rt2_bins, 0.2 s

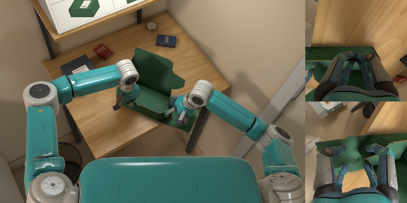R 450 -89 895, 14 28 -95, 93 29 22, 62, tips 0 -38 123, 38 0 123, 0 38 123, -38 0 123. L 491 98 918, 6 -3 -100, -30 95 -5, 0, tips 0 6 122, 7 0 122, 0 -8 122, -7 0 122. Base. Camera -149 93 2031, 50 -7 -87, -3 -100 6

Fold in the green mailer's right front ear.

0 143 141 125 111 137 126 128 128 128 128 128 128 128 128 128 128 128 128 128 128 128 128 128 128 128 255 128 128 128 128 128 128 128 128 128 128 128 128 128 128 128
